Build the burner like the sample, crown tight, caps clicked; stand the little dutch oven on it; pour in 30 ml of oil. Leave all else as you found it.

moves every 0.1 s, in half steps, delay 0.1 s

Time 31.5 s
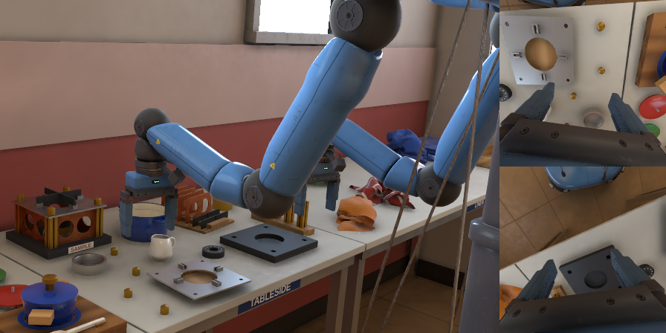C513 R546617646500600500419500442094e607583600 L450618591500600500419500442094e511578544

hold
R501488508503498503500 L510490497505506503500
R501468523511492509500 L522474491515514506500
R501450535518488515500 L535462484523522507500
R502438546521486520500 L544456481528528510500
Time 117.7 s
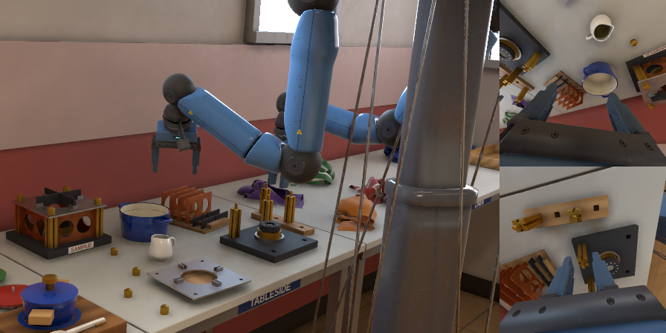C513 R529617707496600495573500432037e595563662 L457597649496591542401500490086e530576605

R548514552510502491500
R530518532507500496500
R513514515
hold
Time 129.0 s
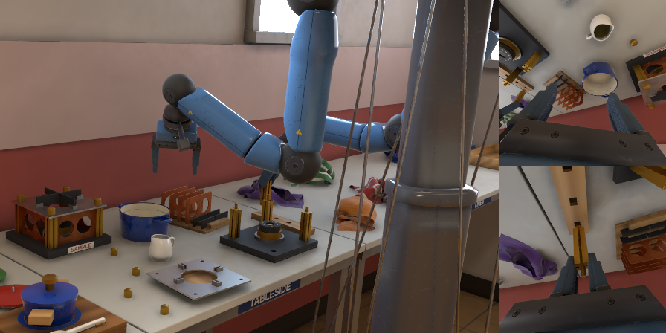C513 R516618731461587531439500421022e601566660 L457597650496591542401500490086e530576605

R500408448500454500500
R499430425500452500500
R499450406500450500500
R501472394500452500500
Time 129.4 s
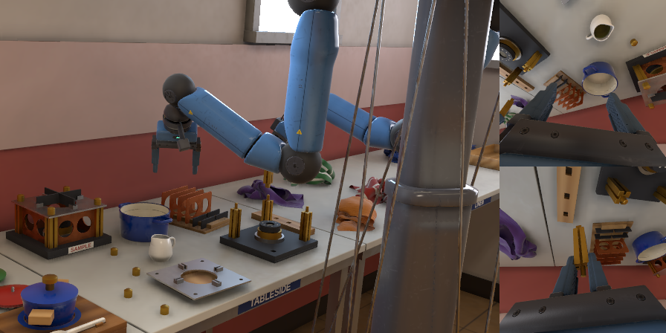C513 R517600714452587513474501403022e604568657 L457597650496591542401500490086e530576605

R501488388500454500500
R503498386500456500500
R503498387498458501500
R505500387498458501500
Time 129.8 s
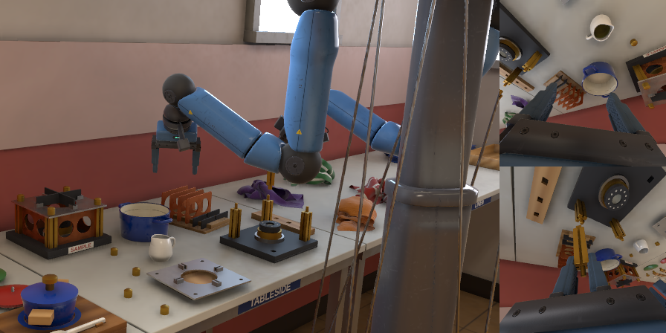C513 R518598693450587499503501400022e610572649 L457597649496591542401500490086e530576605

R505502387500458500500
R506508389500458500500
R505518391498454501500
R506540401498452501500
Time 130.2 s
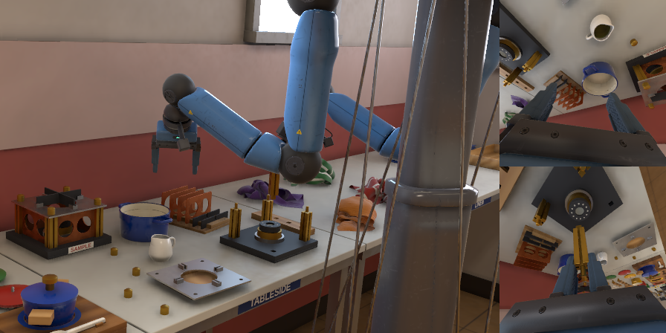C513 R519600668453587483535501406022e614574642 L457597650496591542401500490086e530576605

R506562416500452500500
R506580435500454500500
R507584456500458500500
R505570471500468500500
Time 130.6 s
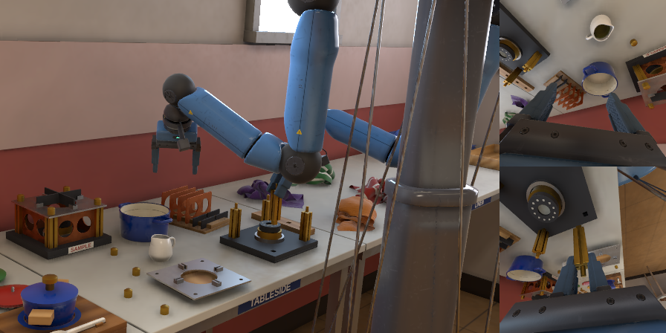C513 R520615651462587467566500425022e615574640 L457597649496591542401500490086e530576605

R503548482500478500500
R502524493
R501506497500498500500
R502498499
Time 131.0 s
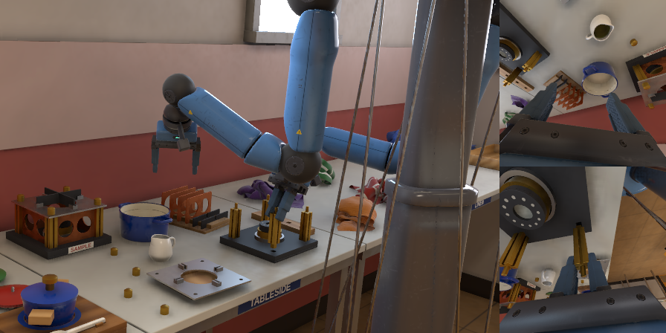C513 R521624648467587463576500435022e614574640 L457597650496591542401500490086e530576605

hold
hold
R501502502
R503506501
R503508501500498500500
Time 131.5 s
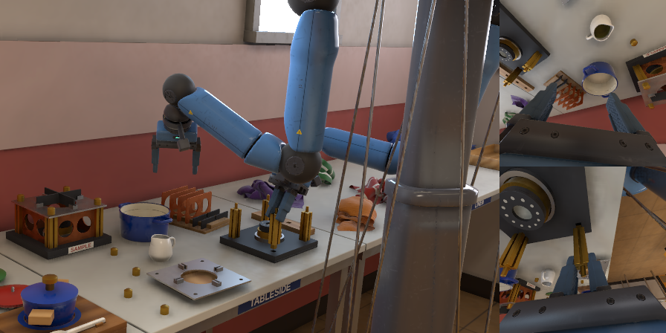C513 R521625648467587463576500435022e614574640 L457597649496591542401500490086e530576605

R502508499
R500508500
R500508500
R501508502
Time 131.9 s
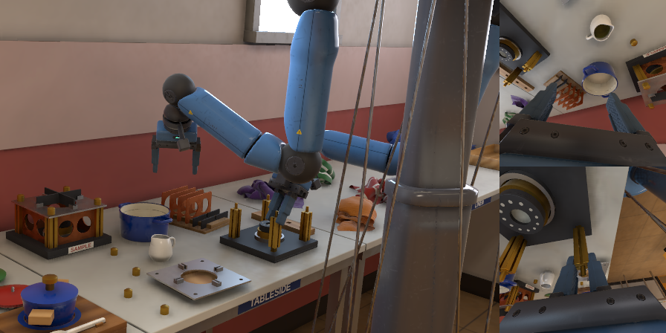C513 R521627648467587462576500435022e614574640 L457597649496591542401500490086e530576605

R503508501
R503508501
R502508499
R500504500
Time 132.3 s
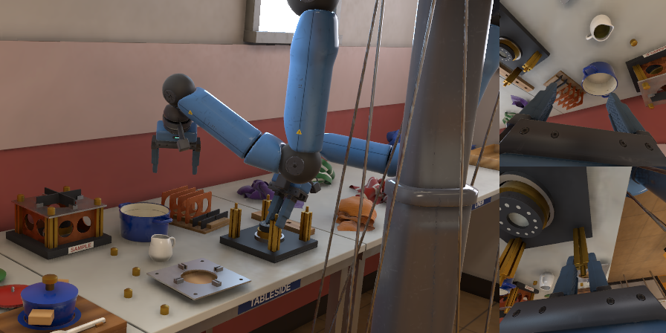C513 R521629648467587462576500435022e614574640 L457597649496591542401500490086e530576605

hold
hold
R501502502500500500512
hold
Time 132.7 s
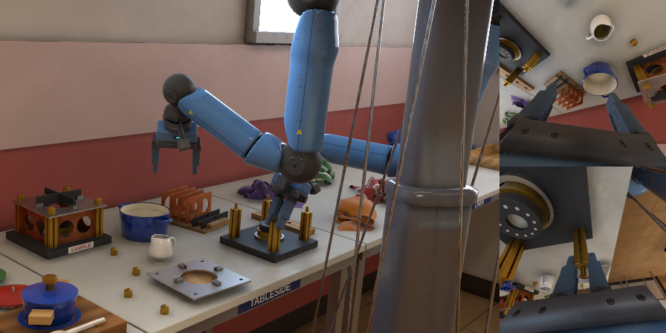C513 R521629648467586462576500435022e614574640 L457597649496591542401500490086e530576605

hold
hold
hold
R500500500
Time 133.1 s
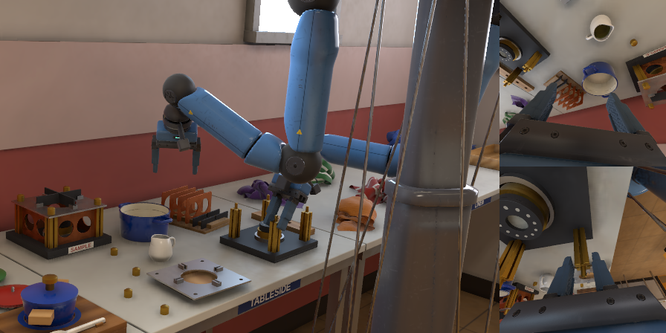C513 R521630648467587462576500435034e614574640 L457597650496591542401500490086e530576605

hold
hold
R502478499 L504506520498506501495
R502456499 L507516542496512501485
R500446500500504500500 L512526563494518502500
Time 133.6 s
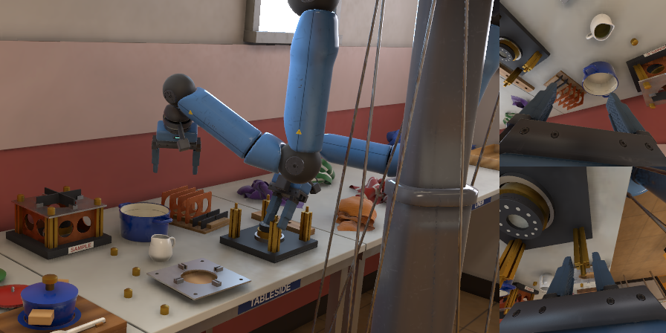C513 R521625648467587462576500435034e615574640 L458599654497591541400499494085e528576605

R503444503499508498500 L515532579492522502476
R528450522499518498500 L518534587490524503500
R555460545499530498500 L518534587490524503491
R575470556499538498500 L518536589490524503500
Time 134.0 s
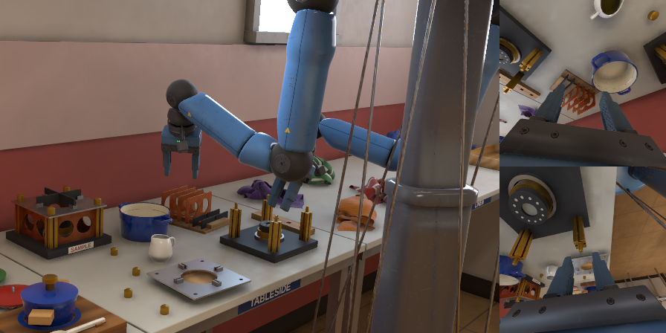C513 R525615652464587466569500427034e620575639 L460606670502594535401498510054e522576609

R583476561501540497500 L518534589492524502490
R586478564501540497500 L518534587492524502500
R586480564499538496500 L516536587490524501490
R584482565499538496500 L516536587490524501500
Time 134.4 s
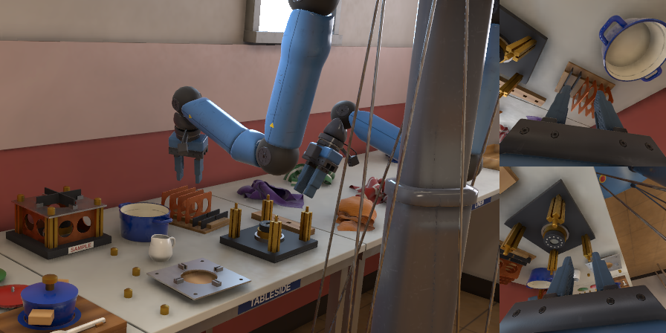C513 R546608667457588479541499409034e633576633 L465615692506596526405498531032e515574620

R584482565501538497500 L515536585492524502489
R586480564501538497500 L514536582490526503500
R589480566501538496500 L514536575490528503497
R589480566501538496500 L511534553494520502500
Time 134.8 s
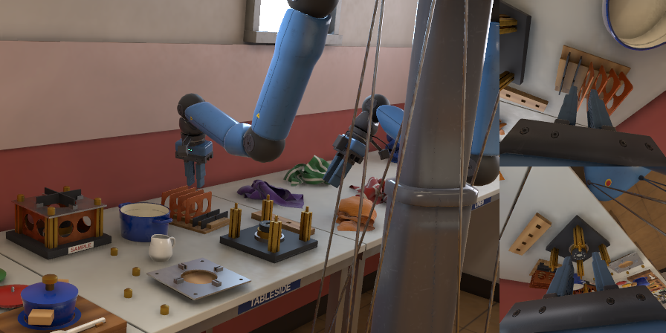C513 R565604682454589492513498401034e638576626 L468623711509598516413500549018e508569635

R589482566501538497500 L505530530496510501500
R588480564501538496500 L502516512
R588480564501540496500 L501504502
R589480566501540496500
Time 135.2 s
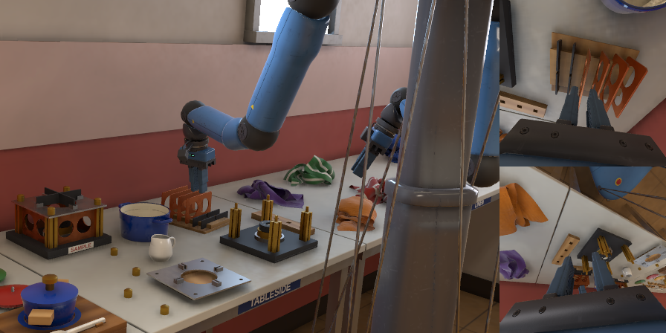C513 R584599696456589506483498401034e637576623 L469628715509599514415500553018e507567639

R589480566501538496500
R589484566501542496500
R584490563501546496500
R566500548501536497500
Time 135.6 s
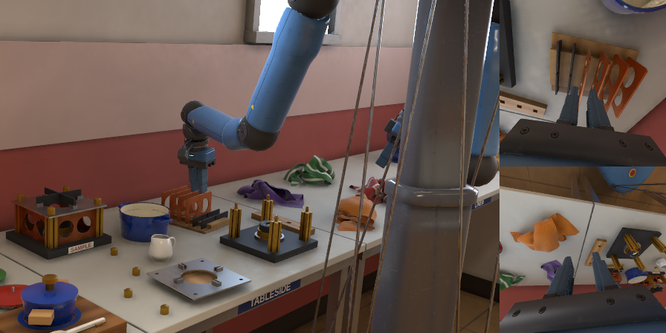C513 R601596709461590517457499410034e634576627 L469628715509599514415500553018e507567639

R544510532501520497500
R522510516501508497500
hold
L500500500
